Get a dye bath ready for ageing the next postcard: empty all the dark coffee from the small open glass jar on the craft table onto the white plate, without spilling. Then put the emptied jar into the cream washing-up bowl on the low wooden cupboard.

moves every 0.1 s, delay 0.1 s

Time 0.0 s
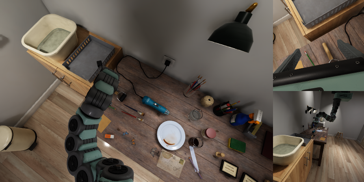C569 R447689340467588534574502568110e448634267

hold
R507502499502502502500
R518505496504504504500
R533509492506507507500
R545512492509510508500e523520480
R554512491512512509500e529526477
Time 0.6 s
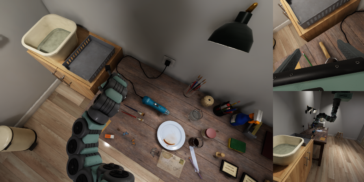C569 R459692338463581545579503561110e454638261

R558512489512512509500e531527477
R558509486512513509500e529524479
R557506483511513509500e526518483
R557503479510513509500e525517484
R557500477509513508500e524513489
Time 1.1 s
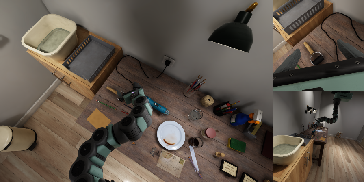C569 R489696330464563568591506542110e469650251

R556499473507513507500e522507494
R555498471506514505500e521507494
R555498469505515504500e521509492
R553499466504515504500e520508492
R553500464502516503500e519512487
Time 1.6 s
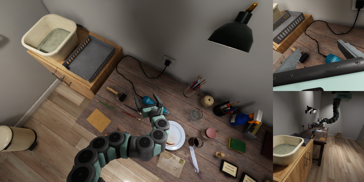C569 R517696314478552583598512518110e480654247

R553499463502517502500e518518480
R551500461501517502500e516521474
R550501460501518502500e513521471
R550501458500519501500e510519468
R548501457499519501496e508517464
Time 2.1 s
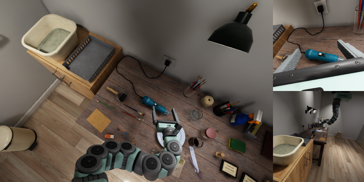C569 R544696294504550587598515487110e488664234

R548502456498520500500e505515460
R547504454497520500492e502513455
R545507452496521499500e499508461
R544511451495522499488e496503477
R540516450493524500500e493500489
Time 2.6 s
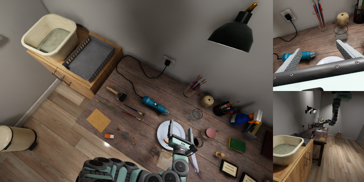C569 R568698269533554577587514453098e489669215

R538520448490524500500e492500494
R533521449489523500500e492500496
R528521452489522500500e493500498
R521518460490518500500
R514513470492514499500
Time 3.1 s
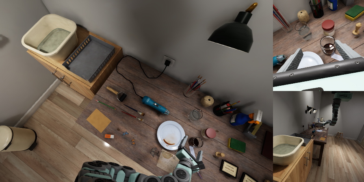C569 R583708244557565550563504422098e487670213

R508508483495508499500
R503503494497504500500
hold
hold
R500501500
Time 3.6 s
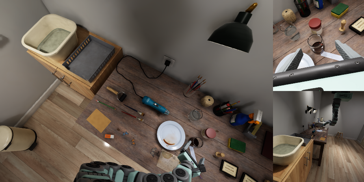C569 R586710240561567542557500418098e486669214

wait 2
R499503504
R498508511
R502517516
R509526516
R516529513e511511501
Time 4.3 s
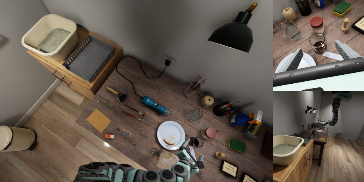C569 R586716245560568542557500418098e487672216

R518529512e515511501
R517525511500501499500e515509503
R515521512
R515516509
R513514508
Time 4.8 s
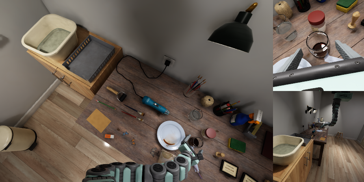C569 R595729251561567542556500417098e495676217

R510511506
R507509505500500500460
R505507504500500500460
R503503502500500500460
R502500501
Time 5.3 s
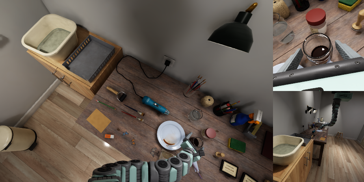C569 R599734254561567542556500417093e499677219

R501500500500500500460
R500500500500500500460
R500500500500500500460
R500500500500500500490
R500500500500500500490
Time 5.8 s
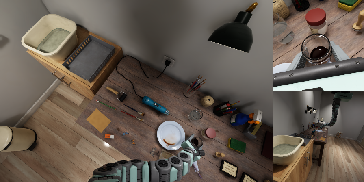C569 R599734254561567542556500417066e499677219

R500500500500500500490
hold
hold
R500490499499500500500
R500480499
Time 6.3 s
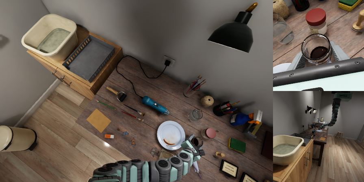C569 R599734254561567542556500417066e499677219

R501468501500499500500
R501461501e502489502
R502455501500497500500
R502454502500495500500
R506455504501494500500
